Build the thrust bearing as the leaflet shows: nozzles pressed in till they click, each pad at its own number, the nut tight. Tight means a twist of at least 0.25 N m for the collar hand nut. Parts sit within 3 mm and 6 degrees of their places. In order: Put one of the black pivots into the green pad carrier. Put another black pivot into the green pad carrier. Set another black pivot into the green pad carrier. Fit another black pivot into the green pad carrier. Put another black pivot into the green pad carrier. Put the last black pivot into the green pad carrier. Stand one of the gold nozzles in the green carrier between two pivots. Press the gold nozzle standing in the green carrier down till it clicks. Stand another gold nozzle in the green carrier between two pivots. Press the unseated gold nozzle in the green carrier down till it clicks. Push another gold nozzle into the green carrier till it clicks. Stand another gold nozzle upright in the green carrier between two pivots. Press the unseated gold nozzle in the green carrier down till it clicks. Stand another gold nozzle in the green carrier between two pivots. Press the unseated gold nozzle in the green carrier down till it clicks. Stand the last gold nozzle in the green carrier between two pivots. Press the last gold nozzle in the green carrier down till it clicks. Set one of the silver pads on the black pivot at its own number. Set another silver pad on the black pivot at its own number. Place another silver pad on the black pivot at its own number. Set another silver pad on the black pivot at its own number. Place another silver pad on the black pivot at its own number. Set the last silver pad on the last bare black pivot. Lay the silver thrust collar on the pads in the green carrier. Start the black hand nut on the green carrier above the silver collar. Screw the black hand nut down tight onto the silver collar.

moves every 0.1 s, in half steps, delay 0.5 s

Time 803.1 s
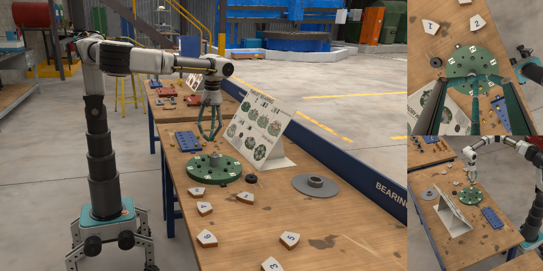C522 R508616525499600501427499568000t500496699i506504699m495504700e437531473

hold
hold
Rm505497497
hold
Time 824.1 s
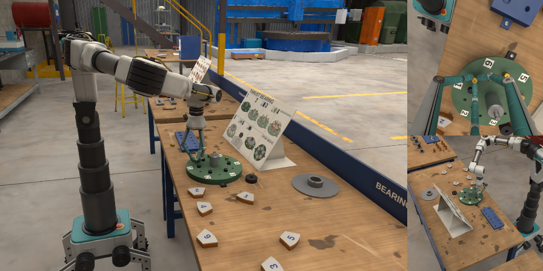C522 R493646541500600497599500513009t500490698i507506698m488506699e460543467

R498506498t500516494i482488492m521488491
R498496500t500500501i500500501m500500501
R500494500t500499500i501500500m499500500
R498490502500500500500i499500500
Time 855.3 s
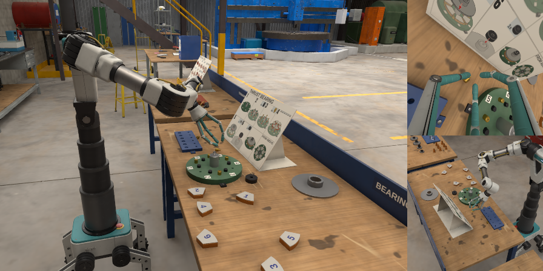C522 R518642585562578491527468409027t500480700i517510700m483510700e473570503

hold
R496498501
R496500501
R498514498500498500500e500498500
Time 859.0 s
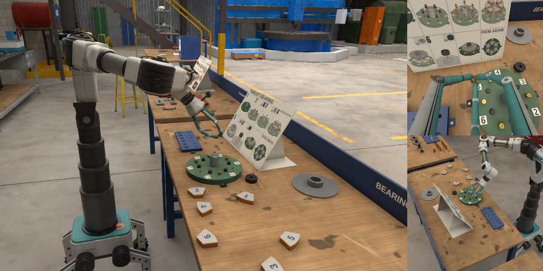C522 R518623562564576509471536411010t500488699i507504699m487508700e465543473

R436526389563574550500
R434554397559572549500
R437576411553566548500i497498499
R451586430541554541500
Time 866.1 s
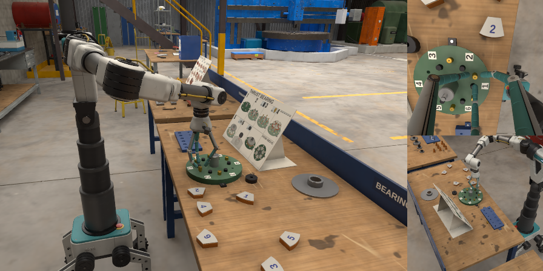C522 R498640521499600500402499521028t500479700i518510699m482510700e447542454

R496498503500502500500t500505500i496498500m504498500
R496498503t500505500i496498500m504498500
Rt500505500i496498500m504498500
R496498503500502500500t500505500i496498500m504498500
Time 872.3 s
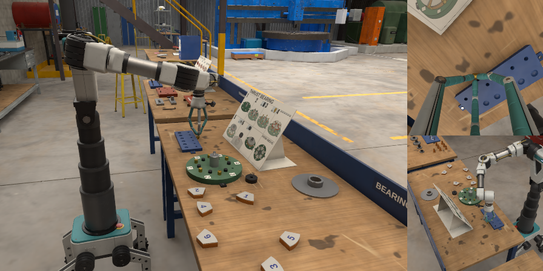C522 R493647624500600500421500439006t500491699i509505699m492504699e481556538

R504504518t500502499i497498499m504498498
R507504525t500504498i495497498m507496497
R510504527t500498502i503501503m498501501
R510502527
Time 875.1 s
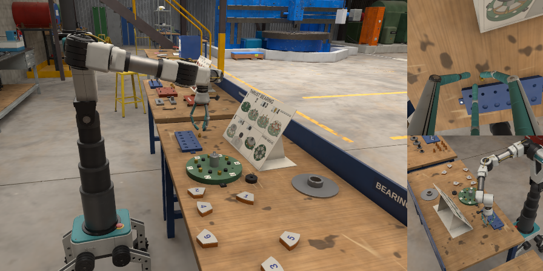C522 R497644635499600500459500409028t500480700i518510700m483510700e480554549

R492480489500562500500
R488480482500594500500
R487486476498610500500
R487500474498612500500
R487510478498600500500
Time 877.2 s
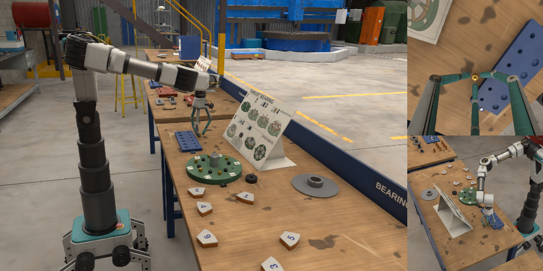C522 R494650630499600500405499469025t500482700i517510700m484509700e480558544

Rt500505498i494496497m506496497
Rt500509496i489493495m511493495
Rt500512496i485491494m514492494
Rt500511496
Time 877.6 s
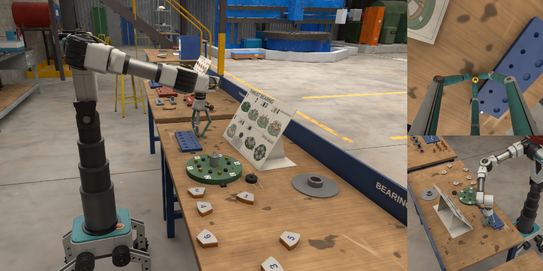C522 R494652630499600500405499469013t500488700i512507700m489507700e479560544

R498494500500500498500
R505476495507494493500
R514456487515488485500
R524444477525478472500
R528446468534472465500e514466381
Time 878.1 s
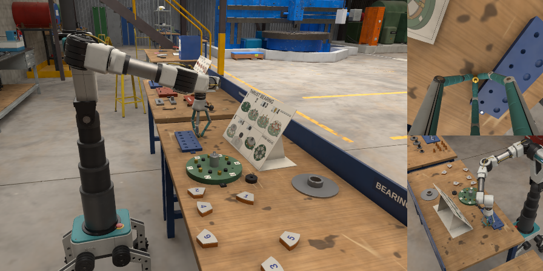C522 R494652630499600500405499469011t500489699i511507699m490506699e479560544

R533458463538466455500
R537472462539466453500
R537488462537464450500
R539502461534466448500
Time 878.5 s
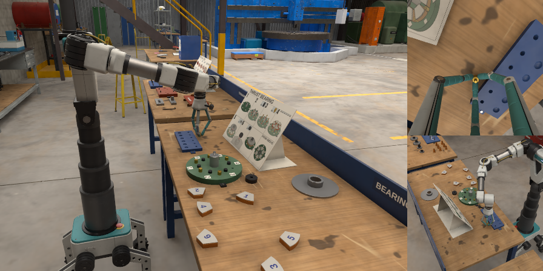C522 R496649629502600503406503467011t500489699i511507699m490506699e480558541

R539518461533468444500
R539530463531470443500
R536540466528474447500
R531544471521478455500
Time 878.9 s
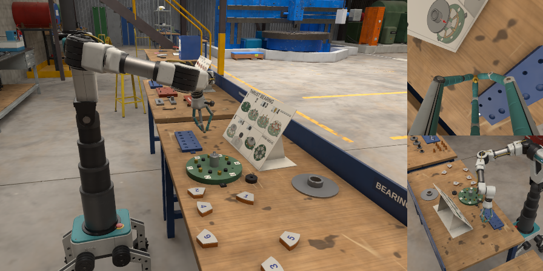C522 R502642625521595523416530456011t500489699i511507699m490506699e482554522

R520542479514486471500e471542459
R510536490507492482500t500507498i490493496m510494496e482530481
R504524497t500502499i496498499m504498499e491516494
Rt500499500i501500500m499500500e496508499
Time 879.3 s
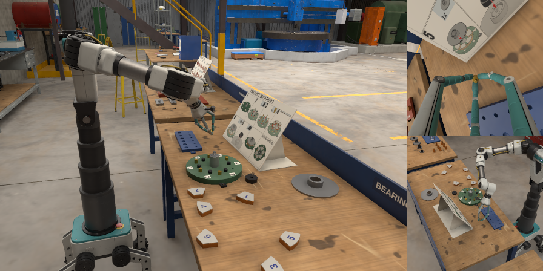C522 R511643621541579545437560451011t500489699i511507699m490506699e478557504

Rt500499500i501501500m499501500
Rt500498500i501501500m498501500
Rt500498500i502501500m498501500
Rt500494500i505502500m495503500
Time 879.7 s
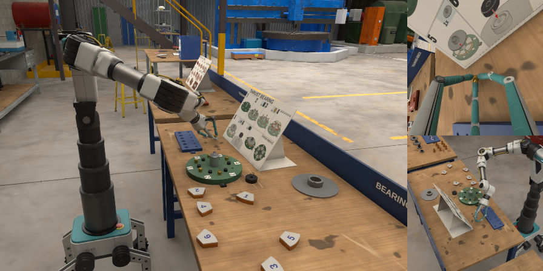C522 R515649617550566556455575452011t500489699i511507699m490506699e473564496

Rt500493500i505503500m494503500
Ri504502500
Rt500497500i503502500
Rm498501500
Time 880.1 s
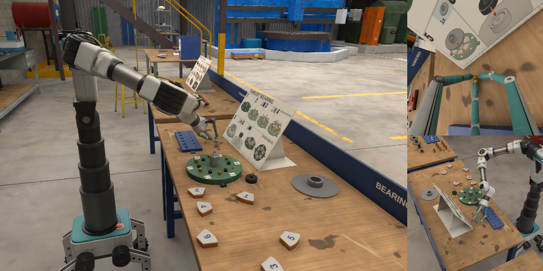C522 R516651617551565557456576452015t500487699i513508700m488507700e472565496

Ri502502500
Ri502502500m498502500
hold
Rm498502500
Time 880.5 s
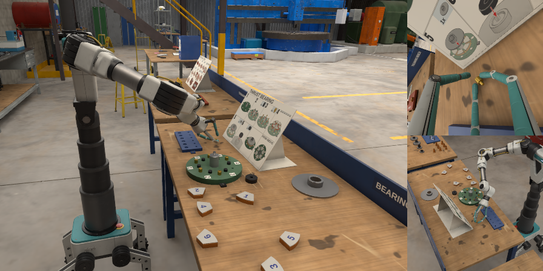C522 R516651617551565557456576452027t500480699i517510699m483510699e472565496

R498496500m499501500
R498480500496500503500t500504499i495498499m505497499
R498462502489500508500t500509498i489494497m512494497
R503454505477500519500t500513496i483490494m517490494
R504454509465498530500t500497501i504502501m496502501
R506462511457498537500e547402578
R507464513453498540500t500491503m489507504
R507466515452496543500
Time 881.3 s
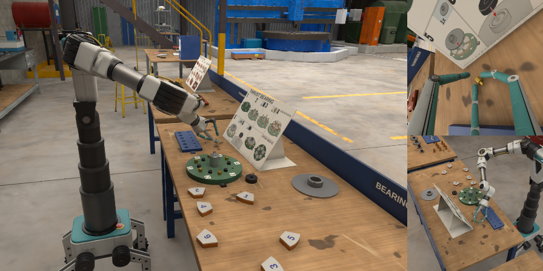C522 R516651617551565556456576452029t500479699i518511699m482510699e472565496

R507470515452496543500i501500501
R507480515452496545500
R508492517454496544500
R506502517457498539500
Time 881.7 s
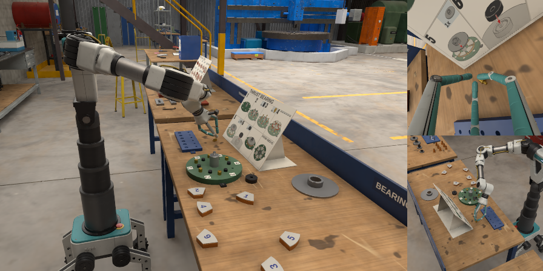C522 R516646617542579546448562441020t500482699i514508698m486508698e478553503

R503510516462498534500
R500510510474498524500
hold
hold
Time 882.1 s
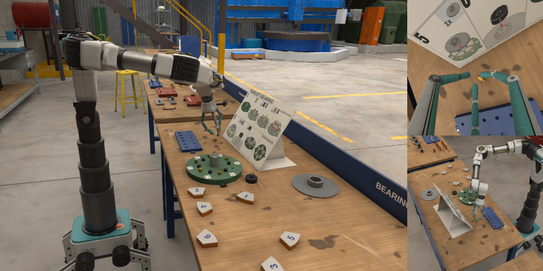C522 R517643617522595523438532428028t500480699i518510700m483510699e483545519

hold
hold
hold
R496512501
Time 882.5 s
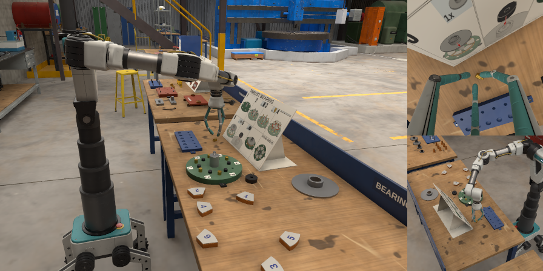C522 R517644618502600502436503424028t500480699i518510700m483510699e483546537

R496528499500502498500
R496540499
R496542501t500503500i497499500m502499500
R498530500t500505500i495498500m504498500
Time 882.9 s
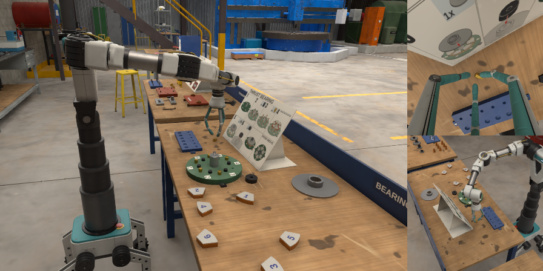C522 R517645618499600500436500423028t500480699i518510700m483510699e483547539

R498516502t500505500i495498500
Rt500505500i495497500m504498500
Rt500505500i495497500m504498500
Rt500505500i499500500m499500500
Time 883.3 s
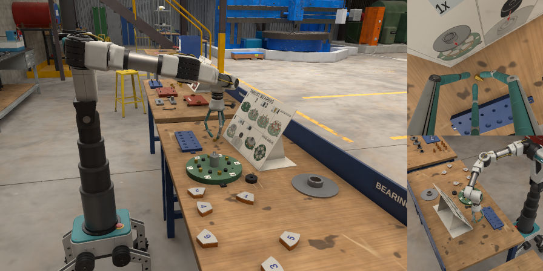C522 R517649618500600500435500424028t500480699i518510700m483510699e482549540

Rt500505500m499500500
Rt500505500
Rt500505500
Rt500505500
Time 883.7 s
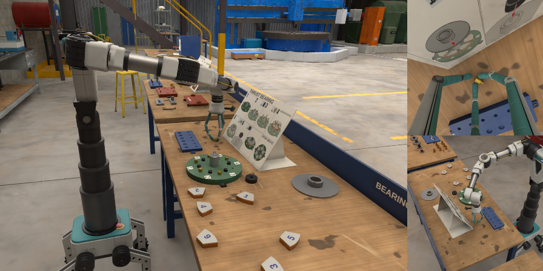C522 R517652618500600500435500424017t500486699i513507700m486508699e482551540

Rt500502499i495497498m504498499
Rt500502498i493496497m506497498
Rt500503499i492495498m507496498
R496494499500502500500t500503499i493497498m506497498
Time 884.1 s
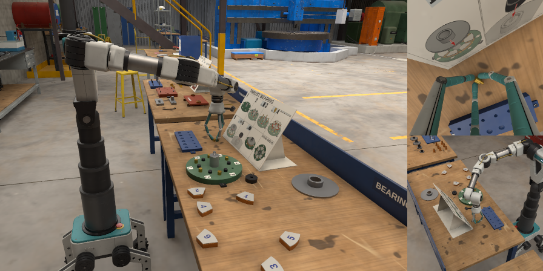C522 R517652618500600500435500424013t500493699i513508700m486508700e482551541

R494474489500520500500
R492452479500542500500
R491440467500572500500m507498498
R489440457500596500500t500503499
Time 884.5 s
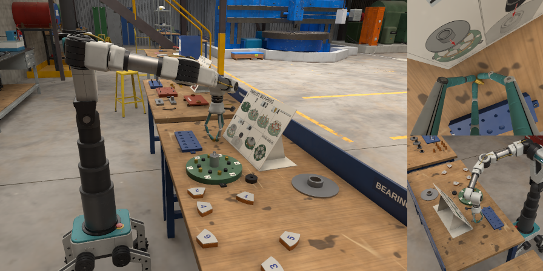C522 R517652618500600500435500424009t500495699i512506699m486507699e482551541

R486454450500612500500
R484468444498620500500i493497498
R484484442498622502500t500504499i492497498m508497498e500482441
R482496442500624502500
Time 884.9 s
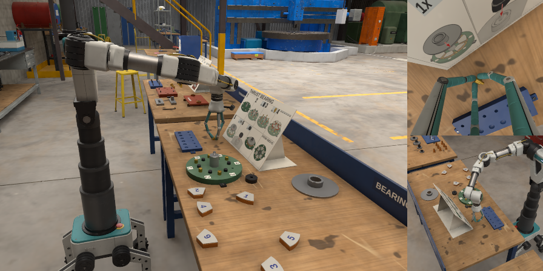C522 R516648616500600500426500432009t500496699i511506699m486507699e482549538

R484510444500624500500i491496497
R484522444500624500500
R485536446498618500500
R484546450500608500500t500503499i494497498m506498498
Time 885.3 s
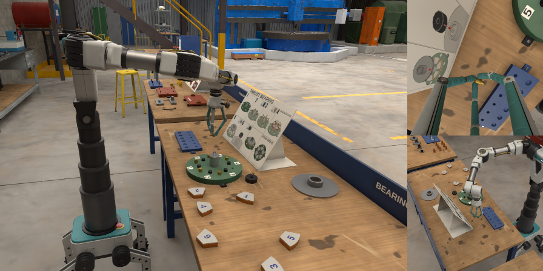C522 R514642608500600500401500485008t500496699i511506700m487507699e483544529

R486546462500580500500t500501499i498499499m502499499
R491540475500550500500t500499500i501500500m499500500
R494526489t500499500i501501500m499501500
Rt500498500i501501500m498501500
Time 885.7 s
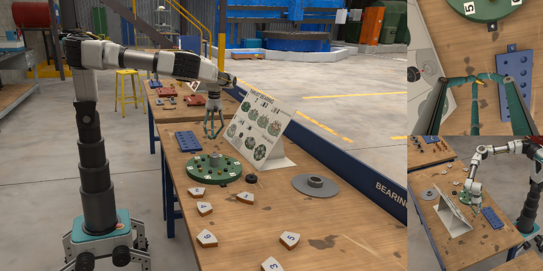C522 R512644599500600500413500549008t500496699i511506700m487507699e483543520

Rt500497500i502502500m498502500
R498500500t500492500i505503500m496503500
Rt500486501i507504500m494504500
Ri504502500m496503500
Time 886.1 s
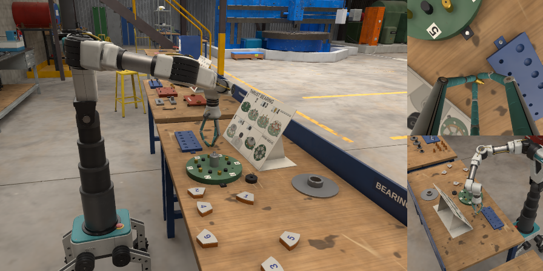C522 R511651593500600500440500580010t500495699i513507700m486507700e482546515

Ri501501500m499501500
Rm502499500
R498494500500502502500i498499500m503499500
R498482500505510505500m503499500
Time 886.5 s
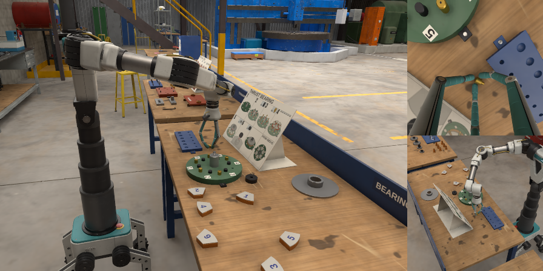C522 R510652593500600500442500582020t500489699i516509700m482510700e482547515

R500470498512520510500m502499500
R501464496522534520500
R503468493530546528500
R504472491534556538500
R504476491535560542500
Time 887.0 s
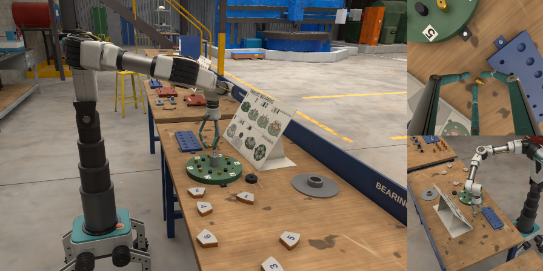C522 R510652593500600500442500582029t500480700i518510700m481511700e482547515

R504480491534560546500
R505482493532558548500
R505484493529556553500
R505484493526554558500
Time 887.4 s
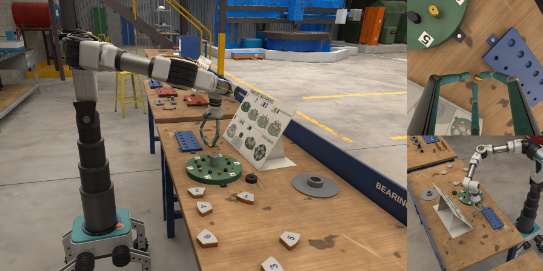C522 R510648593492599510455488589027t500480700i517510700m483510700e481548509

R503492495525550560500
R503502495523548561500
R502514498518542560500
R500520498515536554500
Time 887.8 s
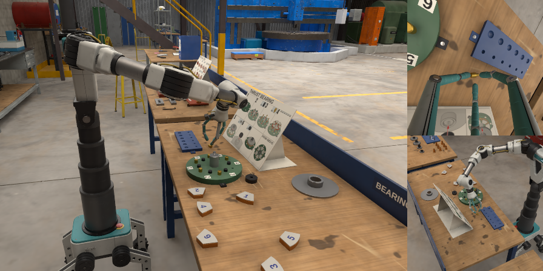C522 R510644593476591533491464593027t500480700i517510700m483510700e477555499

R498516500512524538500
hold
R496502501
R498498500500502502500
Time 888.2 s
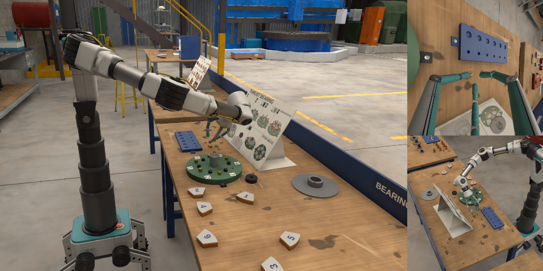C522 R510642593461575553529455585027t500480700i517510700m483510700e473563497

hold
hold
R495514507500496500500
R494528511500494500500
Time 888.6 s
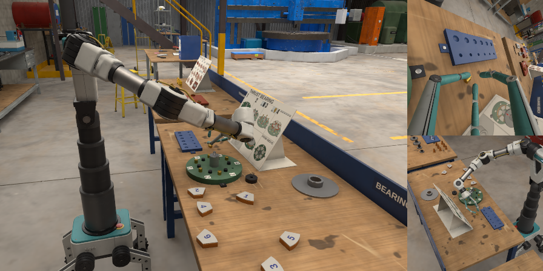C522 R510644594454561565553460575027t500480700i517510700m483510700e471571500

R494542511
R496544509
R496534503
Rt500504500i497498500m502498500
